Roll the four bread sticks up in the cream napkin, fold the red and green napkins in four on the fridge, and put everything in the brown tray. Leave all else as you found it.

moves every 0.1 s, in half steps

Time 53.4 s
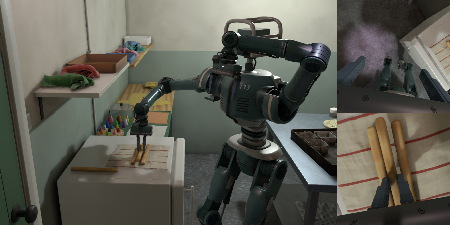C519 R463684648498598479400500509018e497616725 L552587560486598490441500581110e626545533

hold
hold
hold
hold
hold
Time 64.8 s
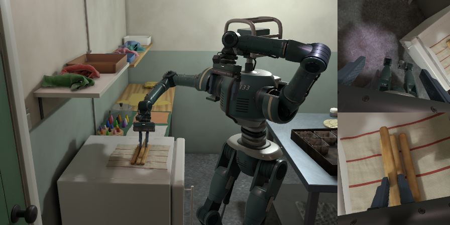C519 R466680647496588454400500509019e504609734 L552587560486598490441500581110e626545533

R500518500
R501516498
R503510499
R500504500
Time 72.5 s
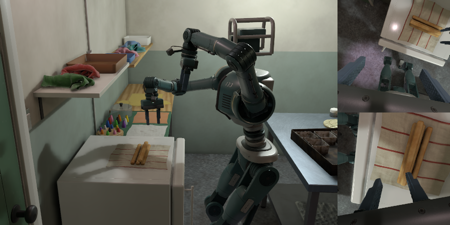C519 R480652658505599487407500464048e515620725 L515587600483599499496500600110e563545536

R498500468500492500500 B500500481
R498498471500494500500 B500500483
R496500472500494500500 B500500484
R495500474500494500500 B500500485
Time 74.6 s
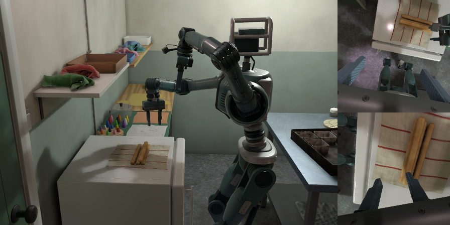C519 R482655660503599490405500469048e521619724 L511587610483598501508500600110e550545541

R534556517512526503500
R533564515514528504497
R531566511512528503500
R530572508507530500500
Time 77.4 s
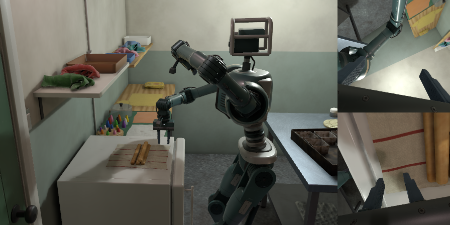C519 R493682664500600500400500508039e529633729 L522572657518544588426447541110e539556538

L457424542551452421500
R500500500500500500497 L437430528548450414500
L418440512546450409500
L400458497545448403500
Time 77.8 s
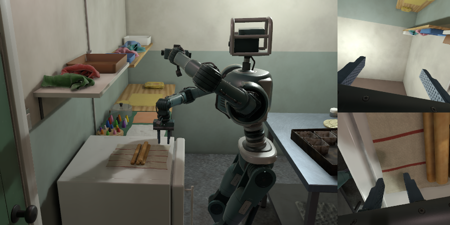C519 R493682664500600500400500508039e529633729 L507558662497504600400501497110e534563536

L387480483541448403500
L381504470540446400500
L385530458539446398500
L395556450538448395500e482546492
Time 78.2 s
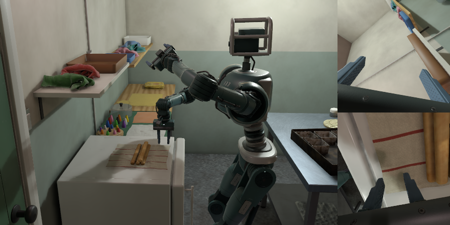C519 R493682664500600500400500508039e529633729 L483561655456494589436572473110e531571534

L405578444536450396500e482548492
L422600440533450396500e485546494
L442616436531448400500e487546495
L464626435526446404500e490542494
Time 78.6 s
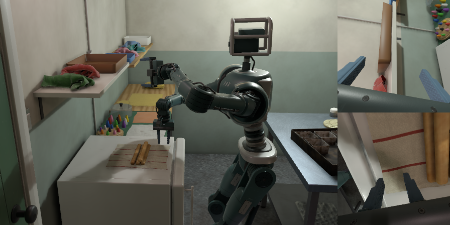C519 R493682664500600500400500508039e528633729 L468583642429520568514598486110e528581533

L484634433520446407500e491540495
L504634430515448411500e495540493
L523628433510448420500e496534495
L539620433504450426500e498532496
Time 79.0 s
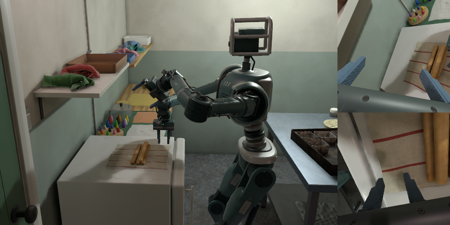C519 R493682664500600500400500508039e528633729 L470611627432559544570570513110e526590531

L552610435499452430500e498534496
L560596438495456437500e498530499
L564582442493460445500e501526498
Re499496502 L564566447490464450500e499526497
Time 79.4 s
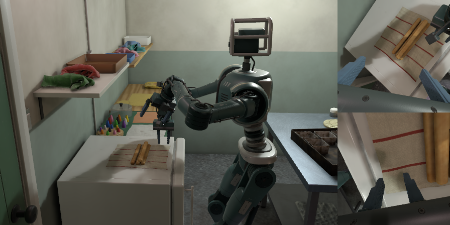C519 R493682664500600500400500508039e528634729 L483631614455586523586535538110e527596530

L563554451489468456500e500526496
L559544455487472462500e499522497
L554536460486476469500e499518497
L545524466487482474500e501514498
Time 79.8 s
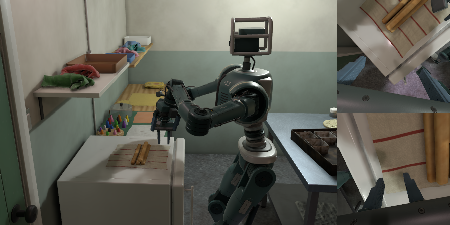C519 R493682664500600500400500508039e528633729 L495640605476597508583516553110e527601529

L536516475491486481500e502508497
L528512479492490486500e501506498
Re501504498 L518508485494492490500e500506500
L509502493497496494500
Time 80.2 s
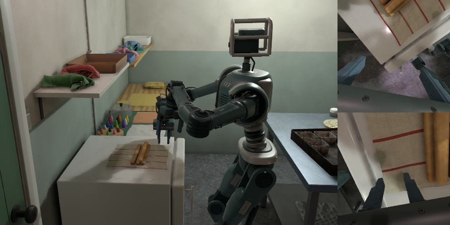C519 R493682664500600500400500508039e528634729 L501642601486599502581511558110e528603528

hold
hold
hold
L496514507498508499494
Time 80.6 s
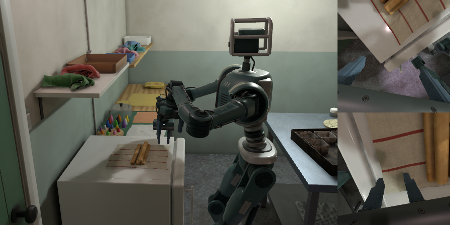C519 R493682664500600500400500508039e528634729 L501642601486599501581511558110e527603529

L493532517499516497482
L488548525498522496500
L485558530498528496482
L483562534499532495500
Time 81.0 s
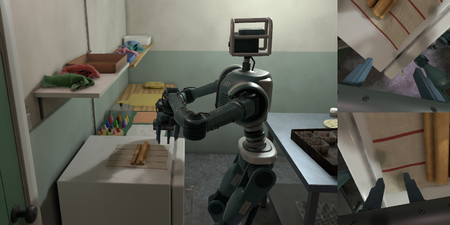C519 R493682664500600500400500508039e528634729 L498653606490599502590509542080e524608533

L483562534499532495486
L483560534499530495500
L484562532496530495486
L484562532496530495500
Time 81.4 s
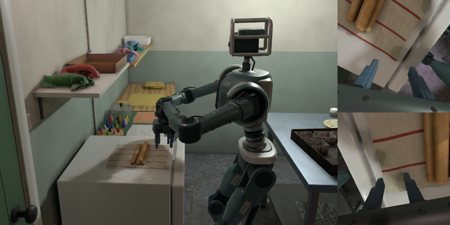C519 R493682664500600500400500508039e528634729 L494666614495600501598505520058e520614540

L483562534499530495485
L484560532499530495500
L484558532498530496492
L488546525499524497500
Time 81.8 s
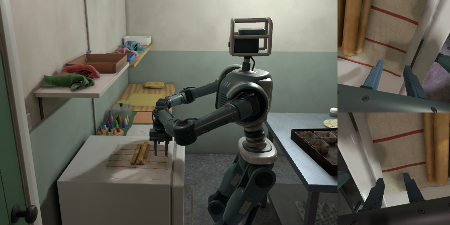C519 R493682664500600500400500508039e528634729 L491679621499600500600501497041e516620548

L492532518499516497500
L496516507498508499500e496500511
Le498494503
hold
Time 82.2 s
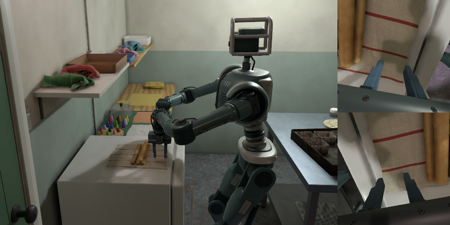C519 R493682664500600500400500508039e529633729 L490682622500600499600500492041e515621551

L500500500
R500502500 L500502500
R498512499 L497512501
R498526499 L497526501
R496534500 L497534501
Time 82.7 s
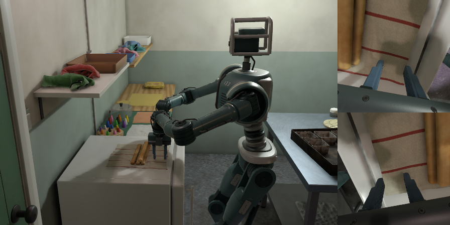C519 R493685664500600500400500508039e529634728 L489685622500600499600500492041e515622552

R496536500499500502500 L498536499503500499500
R498528499 L500528500
R500518500 L500518500
R500510500 L499512502
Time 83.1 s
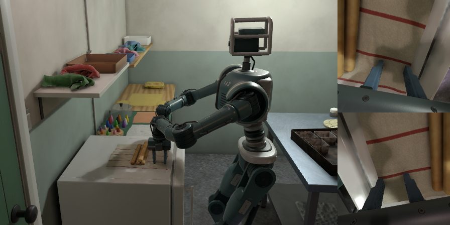C519 R493691664500600500400500508039e530637728 L489691622500600501600500492041e516625552

R500508500 L500508500
R498506499 L500506500
hold
hold
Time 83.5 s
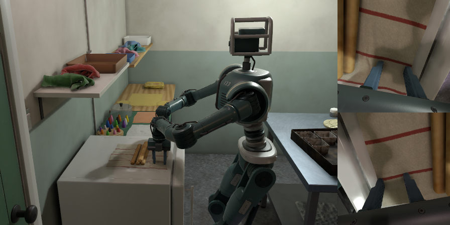C519 R493692664500600500400500508039e530637728 L489691622500600501600500492041e516625552

R500500500
hold
hold
R500502500
R500506500 L501504498
hold
L500504500
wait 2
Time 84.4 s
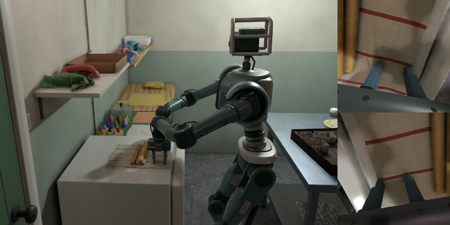C519 R493692664500600500400500508039e530637728 L489691622500600501600500492041e516625552

R500504500500500500497 L500504500500500500495
hold
hold
hold
R500504500500500500497 L501504498500500500497
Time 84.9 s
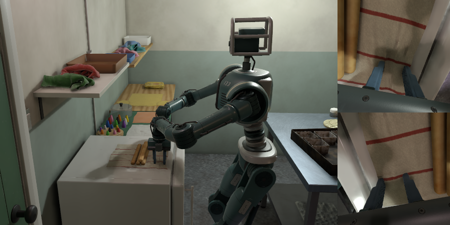C519 R493692664500600500400500508036e530637728 L489691622500600501600500492036e516625552

hold
hold
hold
R499504502500500500496 L500504500498500499496
hold
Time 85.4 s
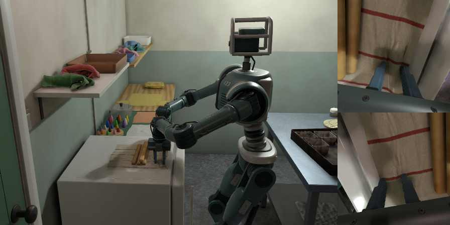C519 R493692664500600500400500508029e530637728 L489691622500600501600500492029e516625552

hold
hold
R498504499500500500496 L501504498500500500496
hold
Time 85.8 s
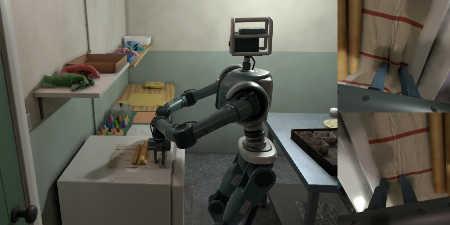C519 R493692663500600500400500508025e530637728 L489691622500600500600500492025e516625553

hold
hold
R499504502500500500497 L500504500500500500496
hold
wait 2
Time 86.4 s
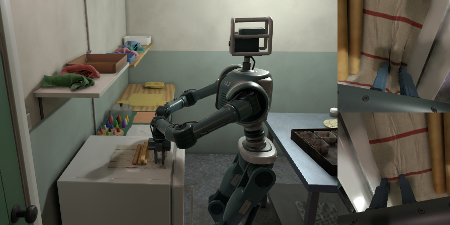C519 R493692663500600500400500508022e530637728 L489691623500600501600500492022e516625552

R500504500500500500496 L501504498500500500496
hold
hold
hold
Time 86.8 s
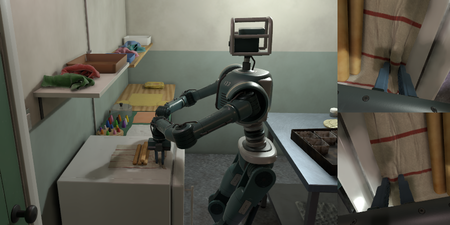C519 R493692663500600500400500508018e530637728 L489691623500600501600500492018e516625552

R499504502500500500496 L498504499500500500497
hold
hold
L501504498
R500504500500500500496 L501504498500500500496
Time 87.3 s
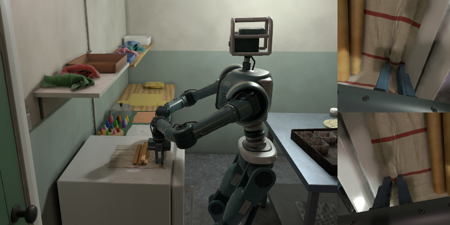C519 R493692664500600500400500508014e530637728 L489691622500600501600500492015e516625552

hold
hold
hold
R500504500500500500497 L500504500498500499497
hold
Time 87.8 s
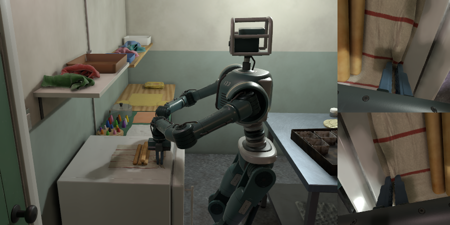C519 R493692664500600500400500508005e530637728 L489691622500600501600500492008e516625552

R499504502500500500503
hold
R500504500500500500497 L498504499500500500497
R500504500500500500497 L500504500500500500505
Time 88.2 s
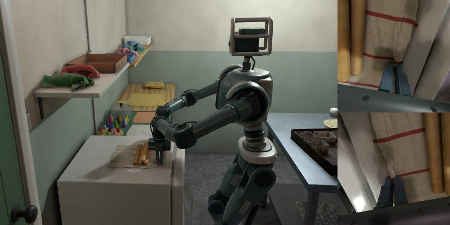C519 R493692664500600500400500508002e530637728 L489691622500600500600500492006e516625553

R500504500500500500505
hold
R500504500500500500497 L501504498500500500492
hold
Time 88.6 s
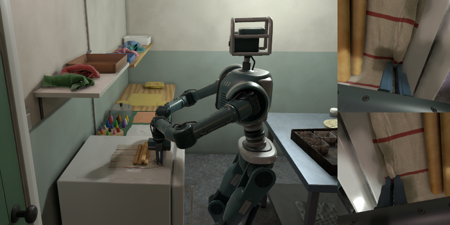C519 R493692664500600500400500508003e530637728 L489691622500600500600500492005e516625552

L500504500500500500497
hold
hold
hold
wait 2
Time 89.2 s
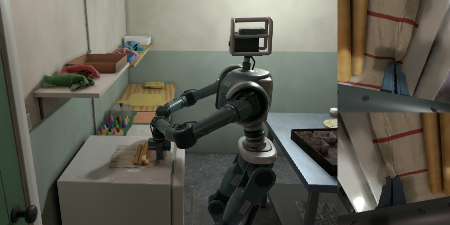C519 R493692664500600500400500508002e530637728 L489691623500600501600500492002e516625552

R500500500 L501500498
R502496501 L501498498
R502494501 L503494499
R506492501 L505490499
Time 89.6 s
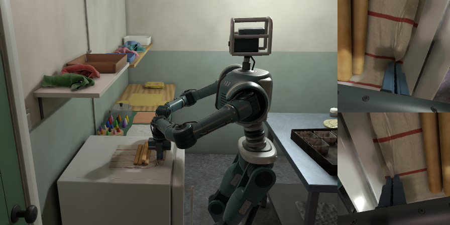C519 R493691664500600500400500508002e530637728 L490690622500600501600500492002e516625552

R514492499 L513492498
R522494499 L522494499
R526498499 L527498497
R526498499 L527498497
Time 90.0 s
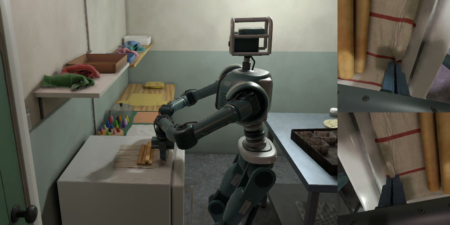C519 R498690663500600499400500508002e531638730 L494689622500600501600500492002e517625550

R520496498501500498500 L520496498
R512492500500500496500 L510492499499500497500
R500482500499500495500 L500482500499500495500
R490472501500500493500 L490472501500500493500
